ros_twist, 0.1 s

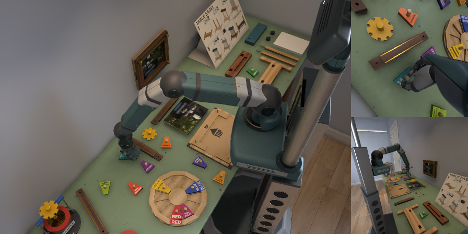R 624 127 27, 60 -3 -80, -80 4 -60, 3, tips 17 33 124, 18 58 108, 6 44 74. Base. Camera 128 846 1424, 19 -57 -80, -96 -27 -3

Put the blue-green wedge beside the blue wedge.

twist: {linear: {x: 0.002, y: 0.002, z: -0.007}, angular: {x: 0.00, y: 0.00, z: 0.00}}
gripper: {position: 0.003}
thumb: {thumb_x: 0.000, thumb_y: 0.000, thumb_z: 0.000}
index: {index_x: 0.000, index_y: 0.000, index_z: 0.000}
middle: {middle_x: 0.000, middle_y: 0.000, middle_z: 0.000}
cmd_vel: {linear: {x: 0.000, y: 0.000}, angular: {z: 0.00}}
